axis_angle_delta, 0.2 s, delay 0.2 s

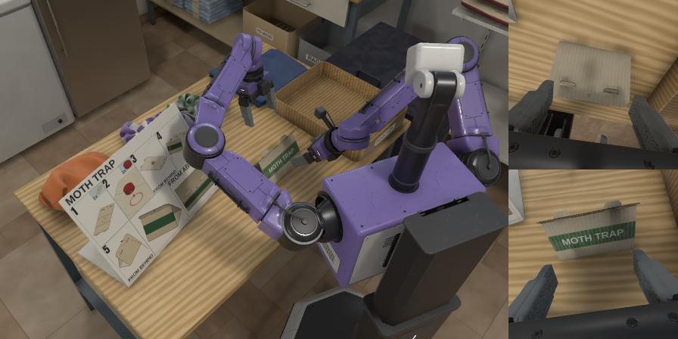R 362 77 938, 57 30 -76, 47 -88 0, 94. L 515 159 987, -23 -12 -97, 47 -88 0, 94. Base. Camera -446 565 1921, 61 -25 -75, -37 -93 1

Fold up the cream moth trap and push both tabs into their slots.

done
